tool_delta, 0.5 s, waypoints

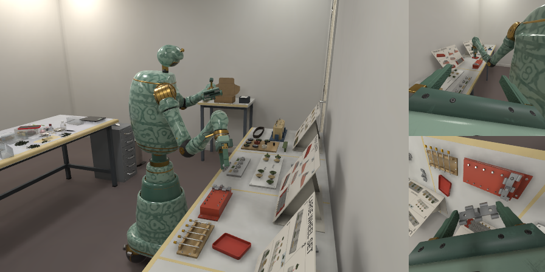R 84 494 1216, 9 86 -50, -10 51 85, 84. L 49 312 1976, 1 7 -100, -97 25 1, 110. Base. Camera 1469, 0 28 96, 100 1 0

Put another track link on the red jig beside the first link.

R505516520503524426490 L500500500 B500500500
